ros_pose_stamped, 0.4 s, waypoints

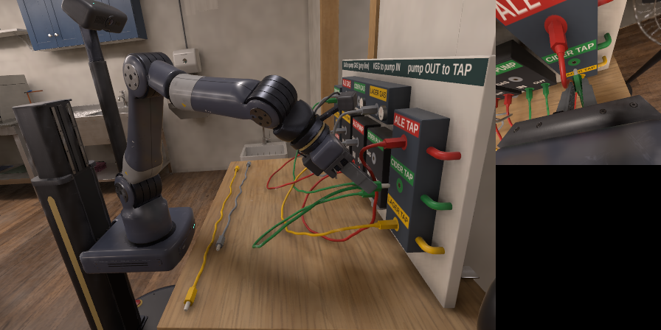R 646 -286 184, 71 -1 -70, -2 -100 -1, 17. Base. Camera 489 -757 404, -10 94 -34, 99 7 -10
pose: {position: {x: 0.6465, y: -0.2864, z: 0.1836}, orientation: {x: -0.923, y: 0.010, z: -0.385, w: 0.000}}
gripper: {position: 0.0168}
base: {forward: 0.0000, left: 0.0000, turn_left: 0.000}

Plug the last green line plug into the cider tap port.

pose: {position: {x: 0.6729, y: -0.2881, z: 0.1846}, orientation: {x: -0.924, y: 0.013, z: -0.383, w: -0.001}}
gripper: {position: 0.0000}
